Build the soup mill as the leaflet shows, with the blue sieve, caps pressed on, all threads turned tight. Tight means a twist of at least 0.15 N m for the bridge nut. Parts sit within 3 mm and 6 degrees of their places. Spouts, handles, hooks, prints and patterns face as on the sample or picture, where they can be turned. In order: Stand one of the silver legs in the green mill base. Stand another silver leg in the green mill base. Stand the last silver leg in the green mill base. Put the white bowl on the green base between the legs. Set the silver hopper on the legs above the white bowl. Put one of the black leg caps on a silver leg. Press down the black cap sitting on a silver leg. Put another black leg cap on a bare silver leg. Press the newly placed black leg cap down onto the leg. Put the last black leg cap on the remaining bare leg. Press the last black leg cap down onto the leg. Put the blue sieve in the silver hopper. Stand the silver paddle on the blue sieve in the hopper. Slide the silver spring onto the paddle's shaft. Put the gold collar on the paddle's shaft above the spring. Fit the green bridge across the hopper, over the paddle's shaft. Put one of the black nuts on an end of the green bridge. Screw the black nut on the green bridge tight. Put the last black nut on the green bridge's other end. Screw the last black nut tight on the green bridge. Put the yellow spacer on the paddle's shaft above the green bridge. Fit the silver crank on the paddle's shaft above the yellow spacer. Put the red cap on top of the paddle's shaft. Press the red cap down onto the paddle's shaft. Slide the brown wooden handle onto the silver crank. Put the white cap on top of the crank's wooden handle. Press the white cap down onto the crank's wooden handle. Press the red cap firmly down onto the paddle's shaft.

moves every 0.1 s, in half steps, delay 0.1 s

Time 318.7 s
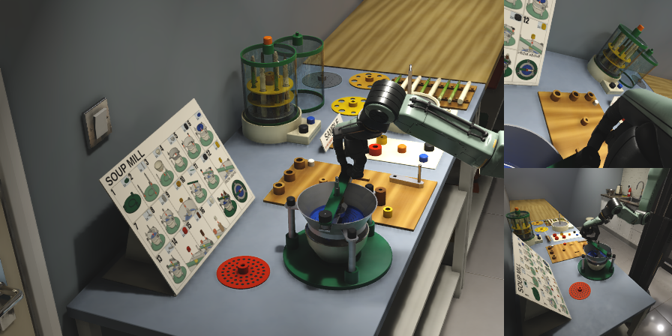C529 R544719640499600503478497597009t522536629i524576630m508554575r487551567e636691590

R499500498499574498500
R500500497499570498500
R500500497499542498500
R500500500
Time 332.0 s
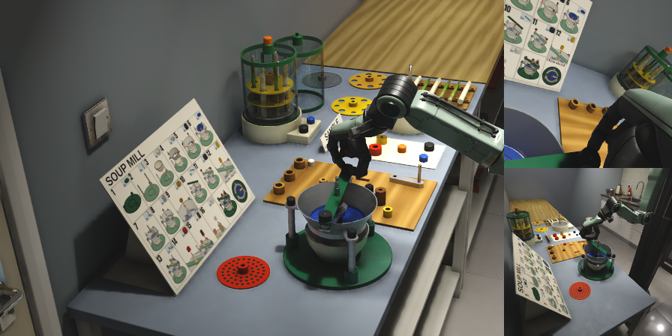C529 R543719640498600502453497588010t523536628i524576630m508554576r487552567e641691590

R500500497499570498500
R500500497499574498500
R500500497499574498500
R499500498499568498500
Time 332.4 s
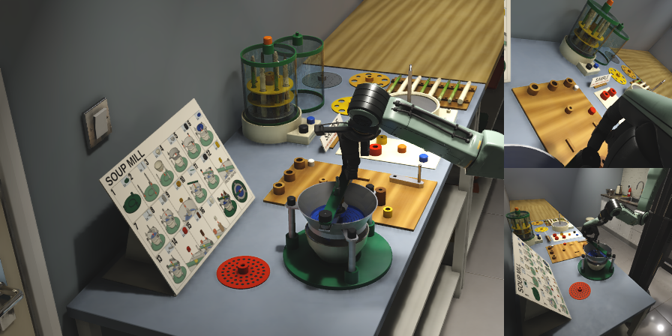C529 R544719639499600503506497600010t523536628i524576630m508554576r487552567e629689591

R499500498499542498500
R499500498499514498500
hold
hold
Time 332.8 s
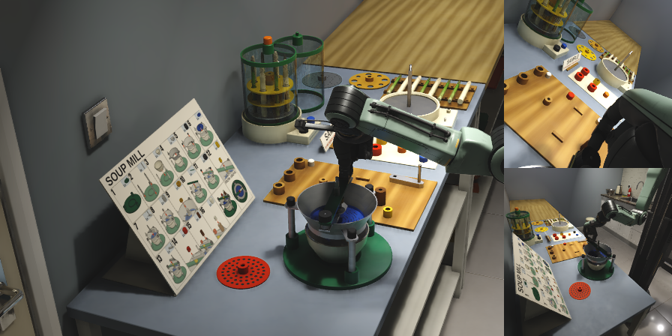C529 R543719639500600503532497595010t523536628i524576630m508554576r487552567e619686592

hold
R500500500t500505498i501494498
Rt500501500i500499500
Rt500499500i500501500
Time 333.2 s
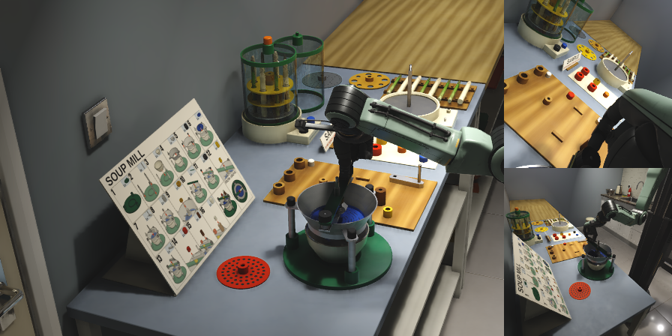C529 R544719639500600503532497595010t523536628i524576630m508554576r487552567e619686592

R501500502500494500500
R501500502500470500500t500499500i500501500
R500500503500444500500t500499500
R501498502500430500500t500496500i500503500
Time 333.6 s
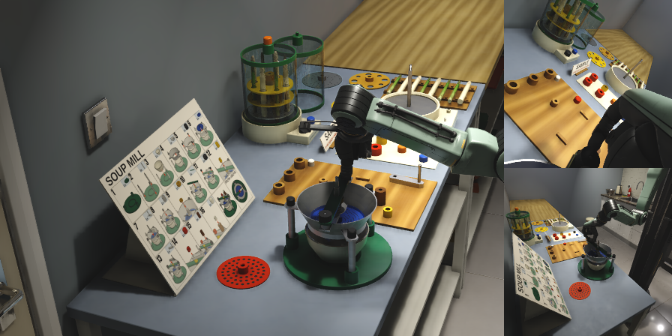C529 R543719639500600503516497599012t523534628i523578630m508554576r487552567e622687592

R501498502500428500500t500496500i500503499
R500498503500430503500
R500500503500432503500t499500500i500501500m500499505r500498505
R498500501500436503500m500498509r500499506
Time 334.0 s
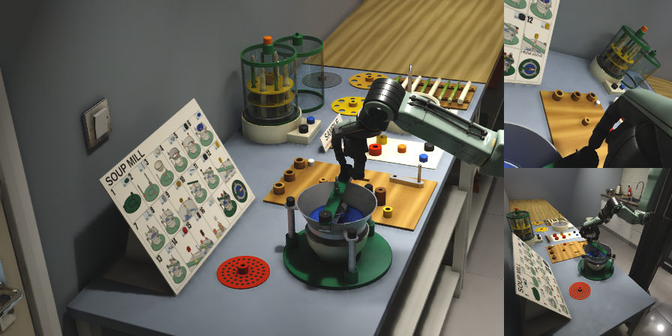C529 R543718640499600502463498593018t523530628i523581630m508554576r487552567e636690591

R498500501500440503500m500498509r500499506
R498500501501442502500m500500507r500499506
R498500501500444500500m500500505r500498505
R498500501498446501500r500498505
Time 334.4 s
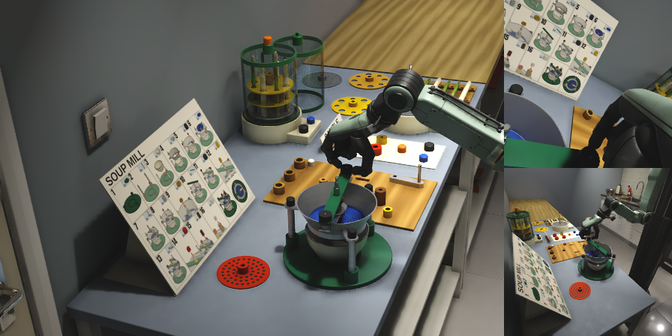C529 R543718640498600502425498566016t522531628i523581630m508552586r487550576e643691590

R497498502500448503500m500500502
R497500502500448500500
R498500501500446500500
R499500498498444501500
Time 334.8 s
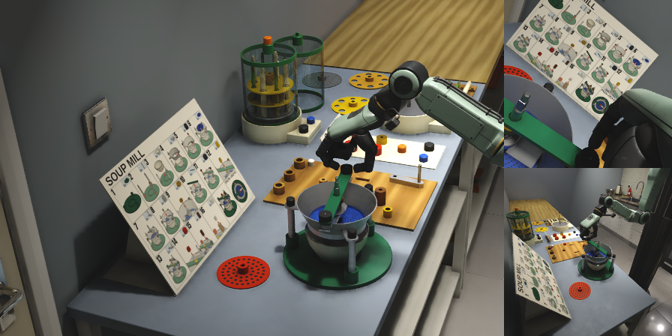C529 R542718640498600501405498530016t522531628i523581630m508552589r487548579e643691592

R497500500498442501500
R497500500500438500500
R497500500500434500500
R497500500499432498500
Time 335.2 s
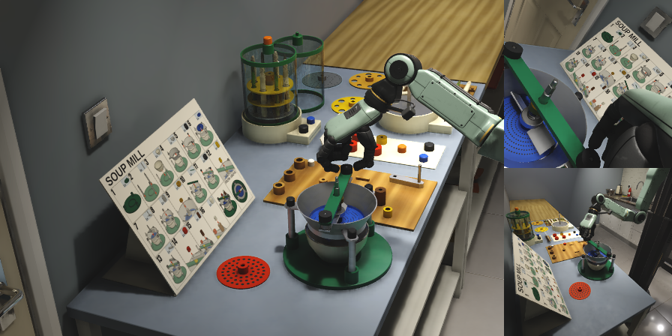C529 R542718640497600500401497484016t522531628i523581630m508552589r487548579e637690598

R497500500499430498500
R497500500499428498500
R499500498499430498500
R499500498499430498500
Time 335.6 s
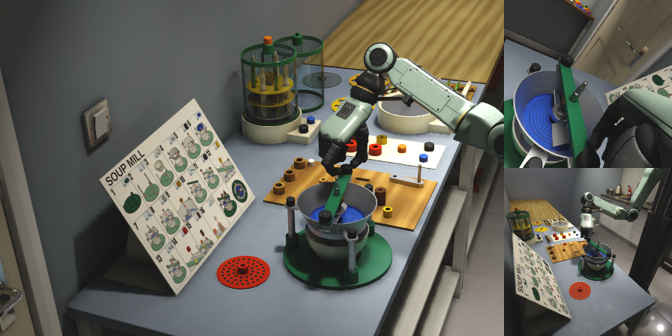C529 R541718640498600498424497435016t522531628i523581630m508552589r487548579e626686609

R498500497499434498500
R499498498499460498500
hold
R502500499502498499500
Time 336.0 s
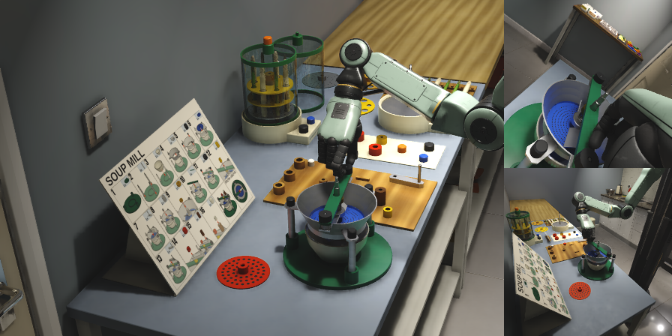C529 R541718639499600497454497411016t522531628i523581630m508552589r487548579e616681617

hold
hold
hold
hold
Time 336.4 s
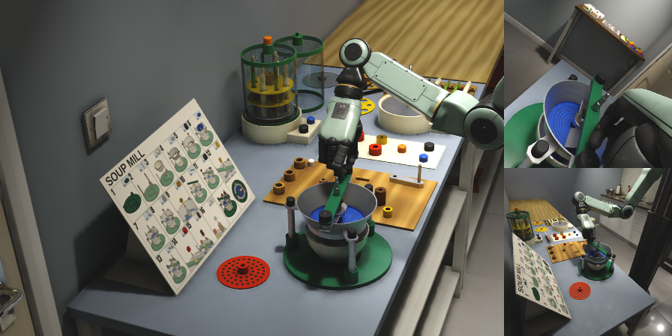C529 R541718639499600498454498411016t522531628i523581630m508552589r487548579e616680617

R500502500
hold
hold
hold
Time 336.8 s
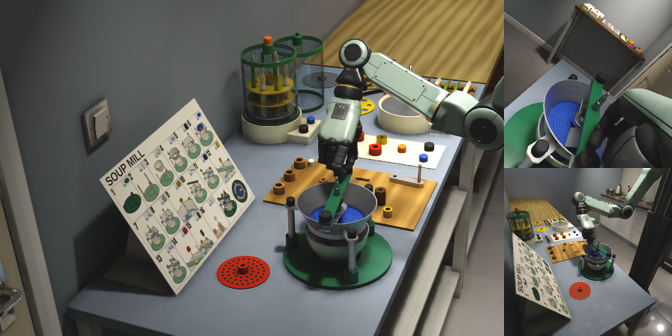C529 R541718639499600498454498411016t522531628i523581630m508552589r487548579e616680617

R499502498t500503500i500497500
R502504499498502501500t500505500i500495500
Rt500503500
R500500500500500500500t500498500i500495500
R499500498t501503499i501496499
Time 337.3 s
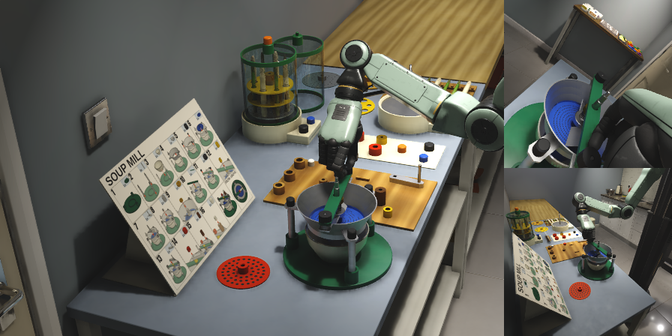C529 R541719639499600497453497412012t522534629i523577630m508552589r487548579e616681616

R499500498500504500500t501513495i502488494m500500497r500500497
R500500500500528500500t503524490i504481489m500500496r500500496
R501500502500554500500t503525488i504479487
R504500502500564500500t504525488i505477488m500500496r500500497
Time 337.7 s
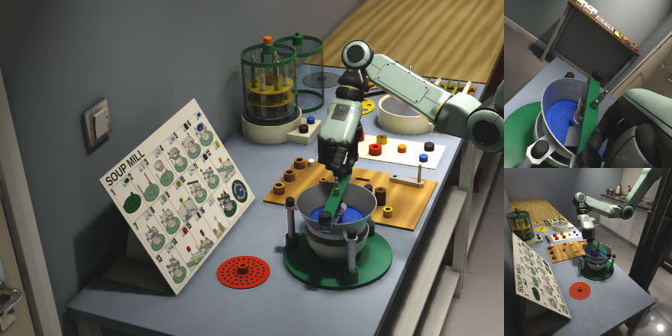C529 R541719639499600497446497416010t522535628i524575630m508552587r487548577e618682615

R503500500500566500500t504525488i503477487m500500496r500500497
R500500500501566502500m500500496r500500497
R500500500501566502500t505525487m500500496r500501497
R501500502500566500500m500500496r500501497
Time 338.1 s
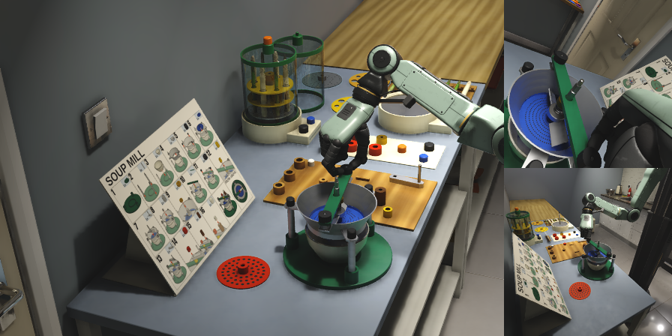C529 R542719640498600498412497453009t521536628i524575630m508552582r487548573e629687606

R501500502500564500500
R502500499501560502500m500501497r500501497
R502500499503554500500
R500500500503534500500
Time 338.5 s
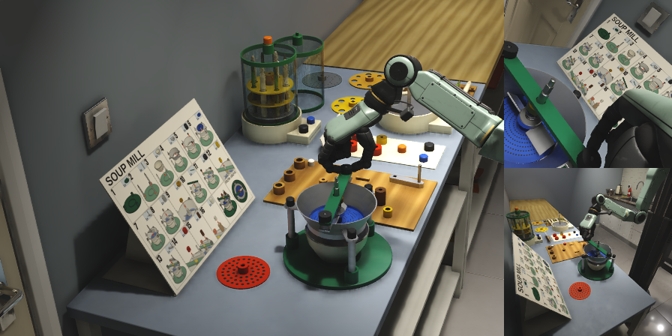C529 R542719640497600499400497500009t521536629i524575630m508553578r487550570e639691596

Rm500501499r500502498
hold
R500500500
hold
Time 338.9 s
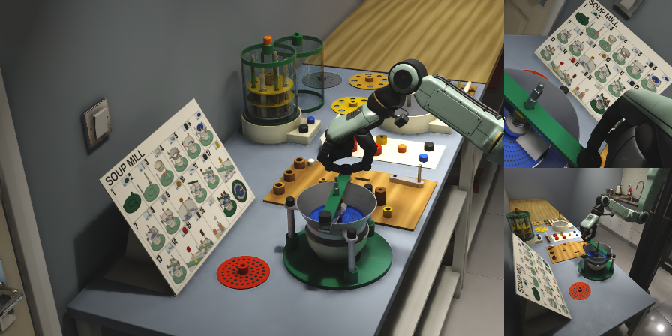C529 R542719640497600501401497515009t521536629i524575630m508554576r487552567e641691594

R500500500500504500500
R500500500500516500500
R502500499500524500500
R502500499500524500500
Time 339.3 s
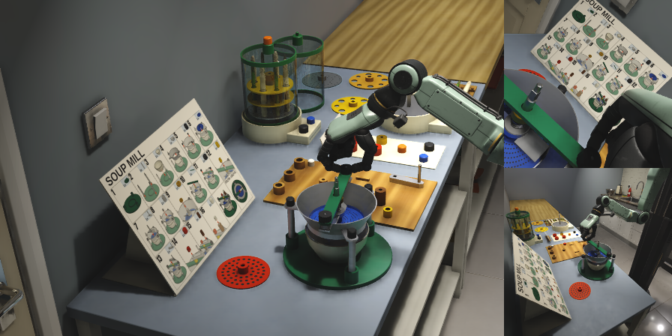C529 R542719640497600501402497520010t521536629i524575630m508554576r487552567e642691593

R500500500500528500500
R500500500500538500500
R500500500500536500500
R500500500500520500500
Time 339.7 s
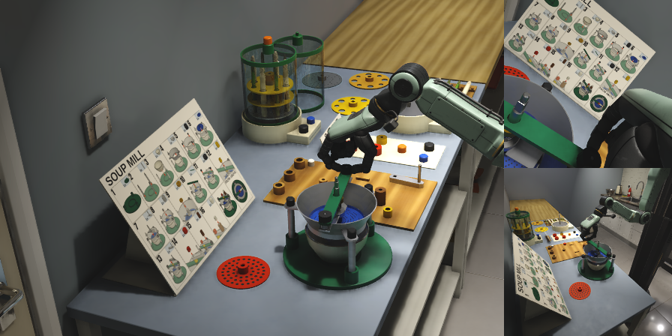C529 R542719640497600501410497543010t521536629i524575630m508554576r487552567e644691591

R500500500
hold
Rt506525487
R500500500500504500500
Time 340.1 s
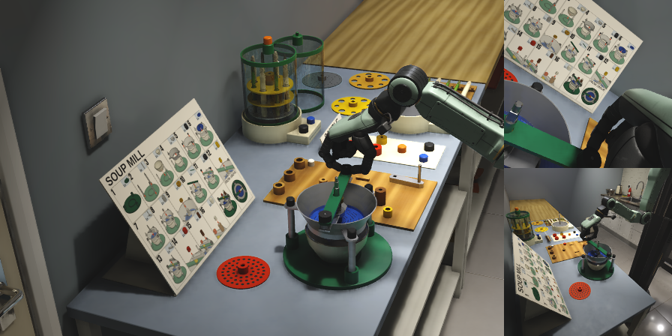C529 R542719640497600501414497551010t521536629i524575630m508554576r487552567e644691591

R500500500500516500500
R502500499500524500500
R502500499500524500500
R500500500500526500500
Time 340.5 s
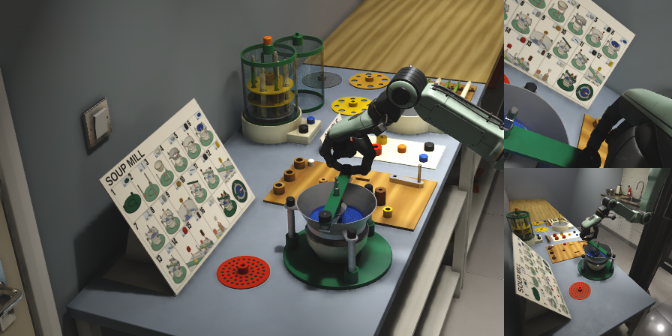C529 R543719640497600501420497559010t521536629i524575630m508554576r487552567e644691590

R500500500500536500500
R500500500500538500500
R499500498500522500500
hold
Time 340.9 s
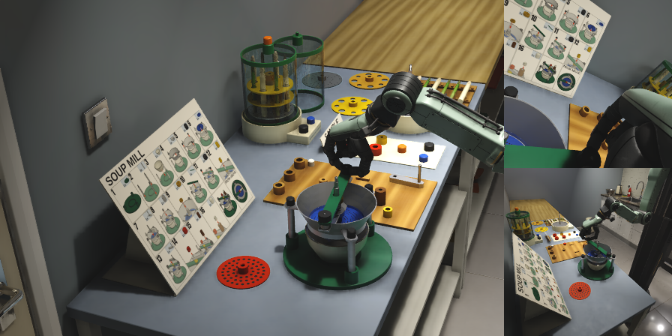C529 R543719640498600502437497577010t521536629i524575630m508554576r487552567e643691590

R502500499502502499500
hold
R500500500500500500500
hold
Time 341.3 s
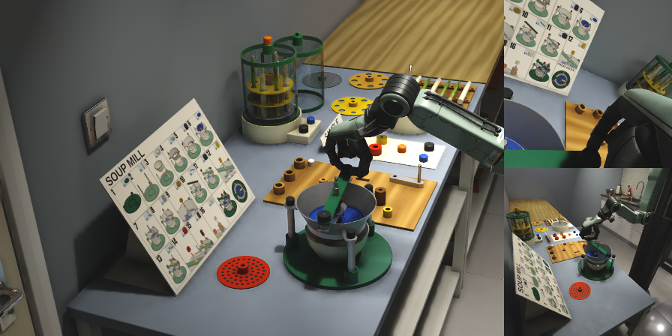C529 R543719640498600503439497579010t521536629i524575630m508554576r487552567e642691590

hold
R500500500500512500500
R500500500500524500500
R500500500500524500500
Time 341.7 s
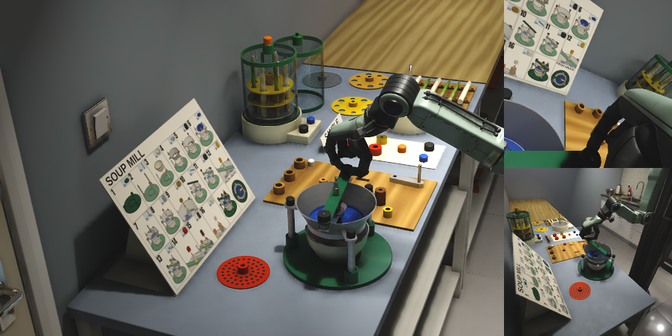C529 R543719640498600502442497581010t521536629i524575630m508554576r487552567e642691590

R500500500500524500500
R500500500500534500500
R502500499500542500500t507525487
R499500498500530500500
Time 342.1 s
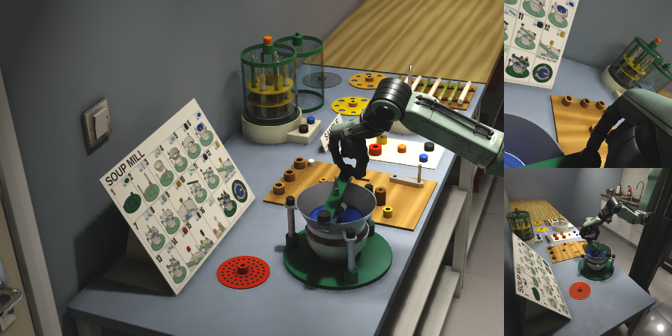C529 R543719640498600503461497592010t521536629i524575630m508554576r487552567e638691590

hold
R500500500
hold
hold
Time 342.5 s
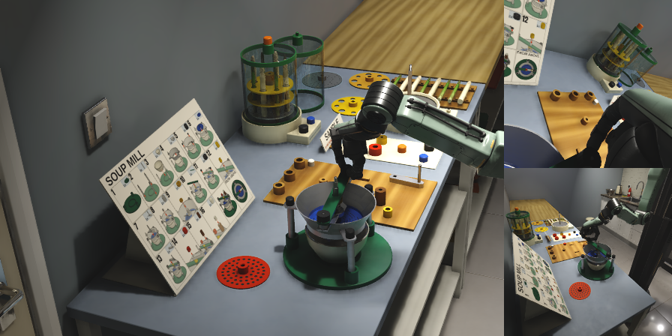C529 R543719640499600503473497596010t521536629i524575631m508554576r487552567e635690591

hold
R500500500500514500500
R500500500500526500500
R500500500500528500500
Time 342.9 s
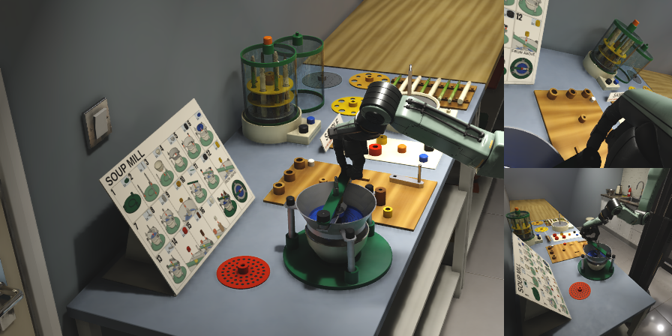C529 R543719640499600503479497598010t520536629i524575631m508554576r487552567e635690591

R500500500500526500500t509525486
R500500500500516500500
hold
hold
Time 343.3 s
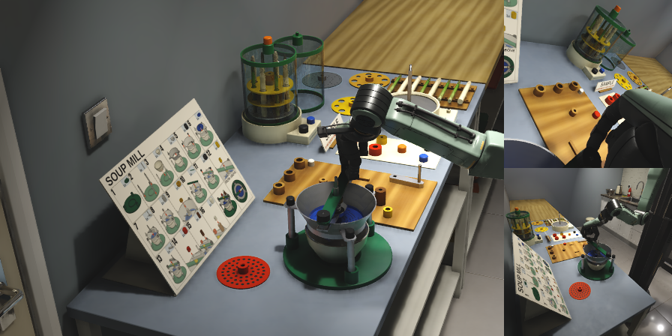C529 R543719639499600503493497600010t521536629i525575631m508554576r487552567e631690591

R494500502499490498500
R490500503499482498500
R492500503500488500500
hold
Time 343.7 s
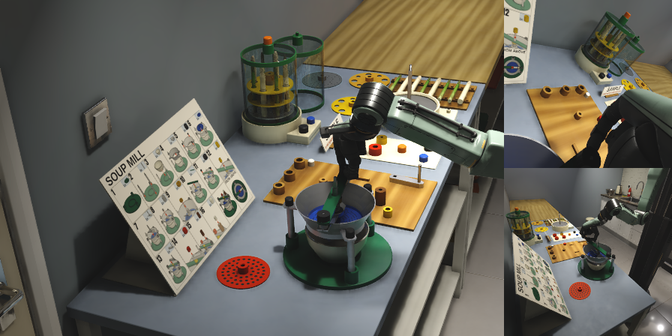C529 R542719640500600503484497599010t522536629i524575630m508554576r487552567e631690591

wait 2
Rt506522489i503480489
R498500501500500500500t503510496i501491496
Rt500499500i501500500
Ri501500500
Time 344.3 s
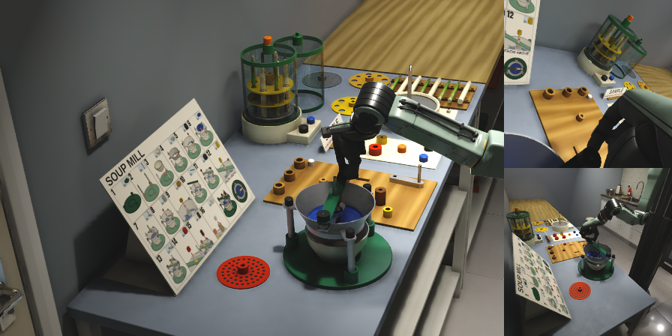C529 R542719640499600503482497598010t522536629i524575630m508554576r487552567e632690591

R499488498i500501500
R501476502500502500500t501499500i500501500
R516470508500506503500t501498500i500502500
R536476516501512504500t500493501i499506500m500499503r500499502
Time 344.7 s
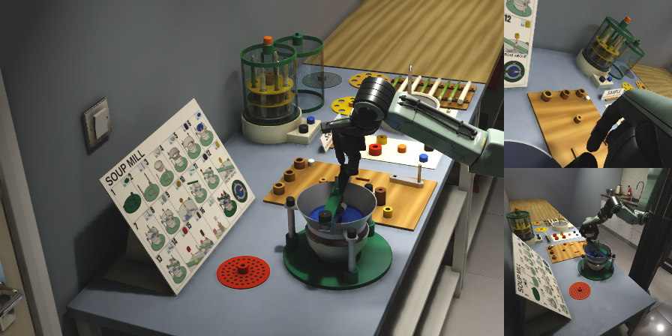C529 R542715640499600503484497599013t522534629i524577631m508554576r487552567e631690591

R564496528501518509500t500491501i498508500m500498508r500497507
R582520535501524512500t500494500m500498509r500497508
R583544534502526513500t500498499m500499509r500497508
R573562529502526513500m500500506r500499506
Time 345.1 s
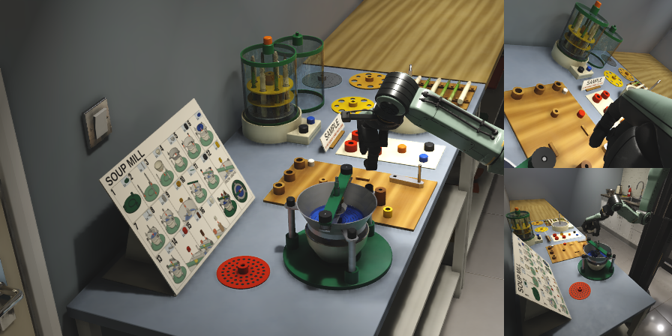C529 R557717647491600504499496600024t522526630i523585631m508552584r487549574e641691590

R555578522502526513500i500501499r500500504
R538590515504528512500
R526596509504528512500m500500501r500500501
R516594506502524513500r500500501
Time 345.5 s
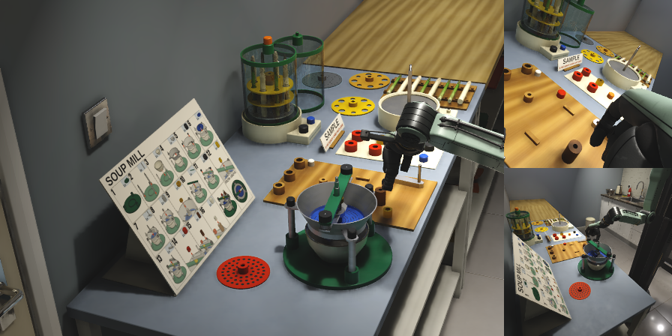C529 R567735651482598508520495598024t522526629i523586630m508552589r487548579e654692585

R508582501501520512500
R504562499500516507500
R502532499502510503500
R500508500
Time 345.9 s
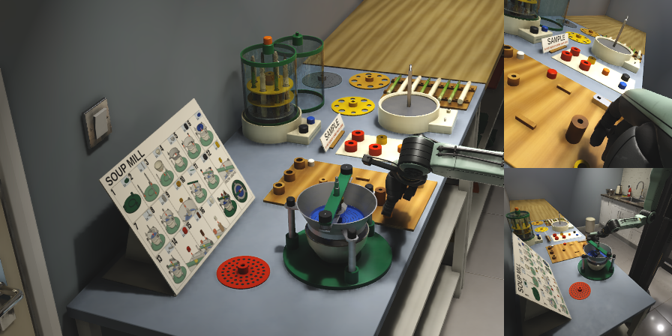C529 R569751652477597512534497594024t522526629i523586630m508552589r487548580e656692585

R498500501500500500500
hold
R500500500t500502500i500499501
R500510500t500505500i500495501
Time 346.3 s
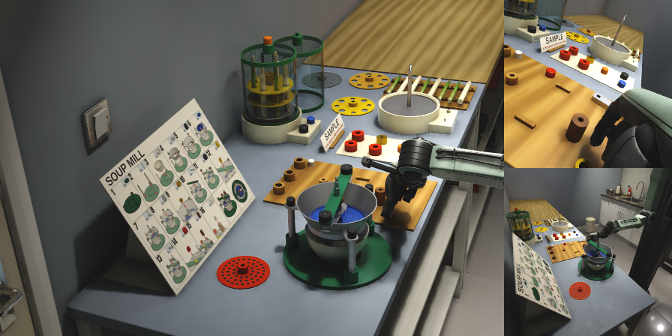C529 R569751652477596513535496594024t522526629i523586630m508552589r487548580e656692585

R498520501t500505500i500495500
R498522501i501495500
R500520500t500502500i501494500
R500516500
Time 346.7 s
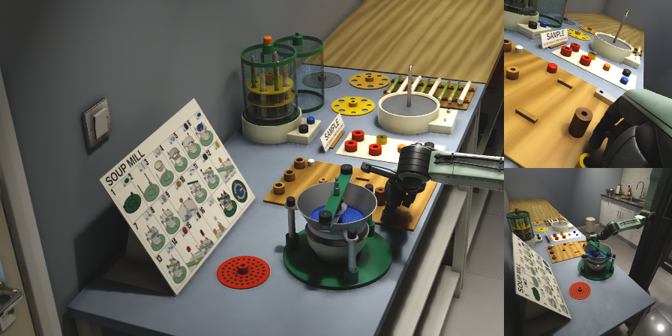C529 R569755652477596513535496594016t522531629i523581631m508552589r487548580e655692585

R500512500t500502500i501495500
Rt500503500i501495500
Rt500503500i501495500
Rt500504500i500495500
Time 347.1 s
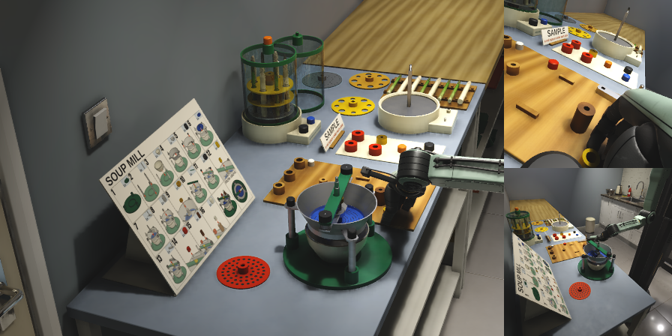C529 R569757652477596513535496594010t523534629i524574631m508552589r487548580e655692585

Rt500499499i500499499
Rt500501498i500498498m500500499r500500499
Rt500503498i500496498m500500496r500500496
hold
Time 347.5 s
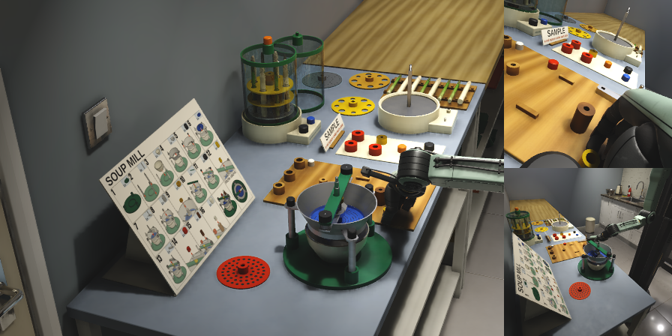C529 R569757652477596513535496594009t523534628i524572630m508552589r487548579e655692585

Rt500504499m500500496r500500496
Ri501495498m500500496r500500497
Rm500500496r500500497
Rm500500496r500500497
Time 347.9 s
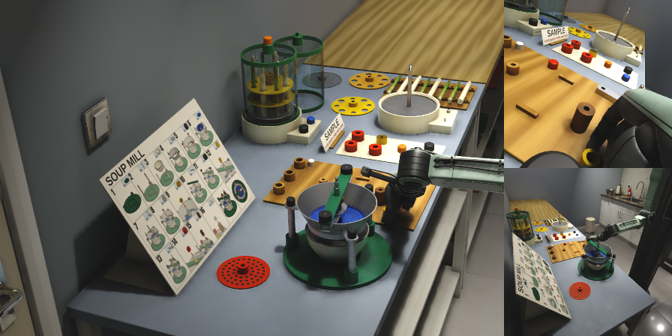C529 R569757652477596513535496594007t523536628i524572631m508552583r487549574e655692585

Rm500500496r500501497
hold
Rm500500497r500501497
hold
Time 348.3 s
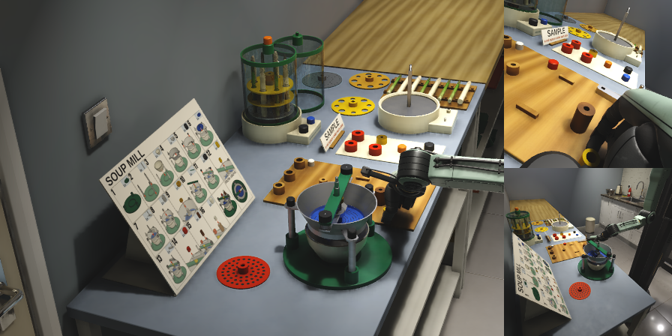C529 R569757652477596513535496594007t523537628i524572631m508552579r487549571e655692585

Rm500501498r500501497
R500492500
R500480500500498500500
R499464498500492500500m500501499r500501499
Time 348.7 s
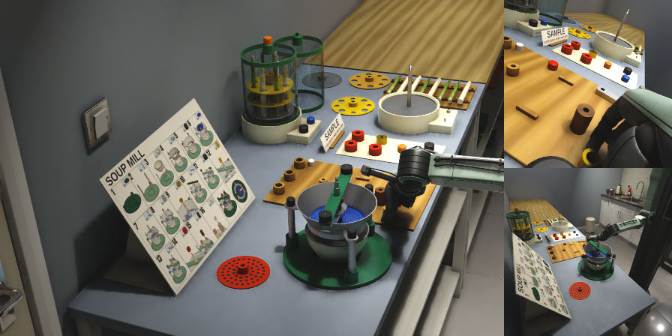C529 R569756652477596513535496594007t523537628i524572631m508553577r487550568e655692585

R499446498500482500500
R494430495500474500500
R488418487500468500500
R479412478500464500500
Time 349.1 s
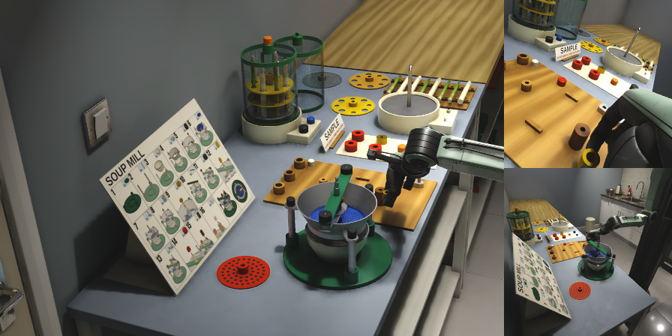C529 R568743651475596509520496598007t523537628i524572631m508554576r487551567e659691584

R472416471500462500500
R464420464500462500500
R459426460498462501500
R454430457498462501500
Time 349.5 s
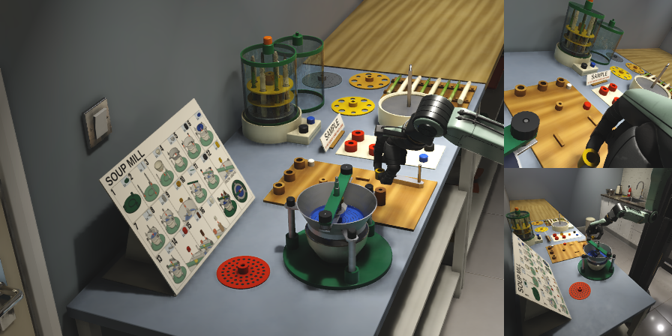C529 R561724643474597502491496599007t523537628i524572631m508554576r487551567e661691583

R452436453500464500500
R448442448500464500500
R446448445497462500500
R444454442498462501500
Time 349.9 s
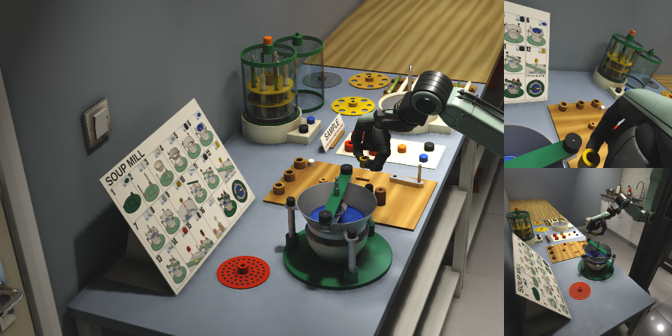C529 R550710632475597495463496593007t523537628i524572631m508554576r487551567e656692585

R441460441498464501500
R447476447498468501500
R458498459498474501500
R474506474498484501500
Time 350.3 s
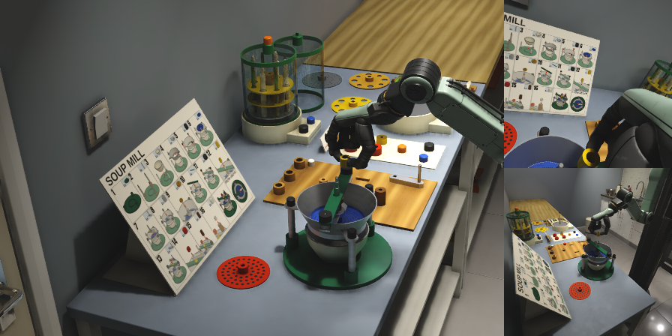C529 R538703620477597488440496580007t523537628i524572631m508554576r487551567e647692588

hold
R500502500
hold
hold
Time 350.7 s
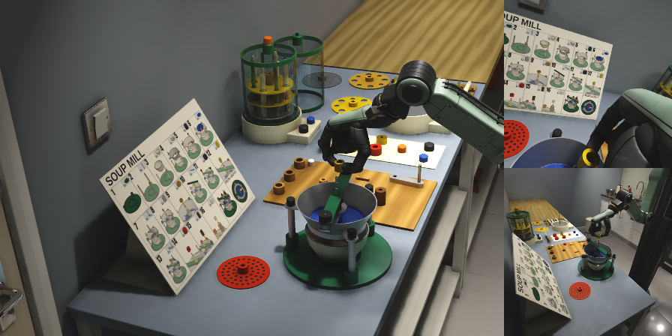C529 R536704618477596487436496577007t523537628i524572631m508554576r487551567e645692588

R494506495
R490510490
R493510493
R496510498
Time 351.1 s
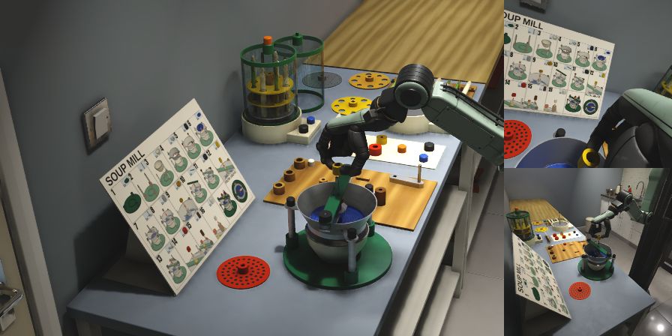C529 R534705616477596486436496577007t523537628i524572631m508554576r487551567e645692588

R499510498
R500512500
R500514500
R500518500
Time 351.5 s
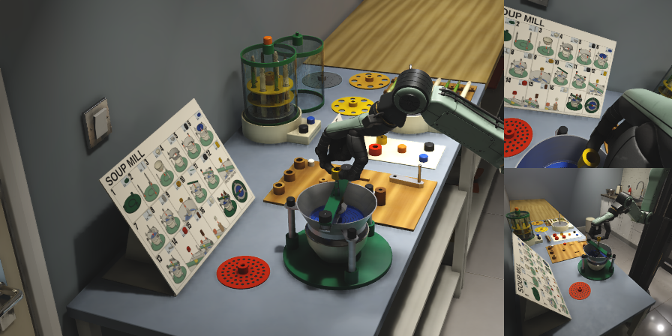C529 R534708616477596486436496577007t523537628i524572631m508554576r487551567e646692588

R500524500
R500528500503500500500
R500530500
R502530499
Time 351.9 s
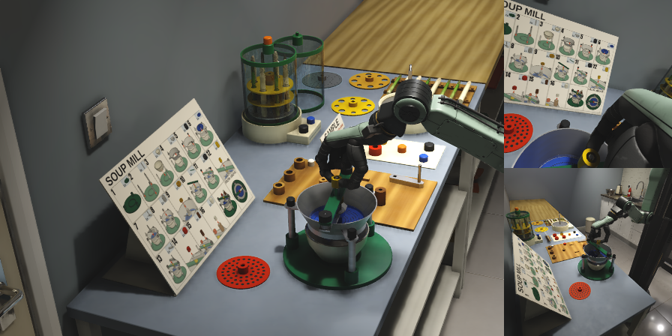C529 R534713616477597487437495577007t523537628i524572631m508554576r487551567e648692587

R502524499
R500516500
hold
R500502500
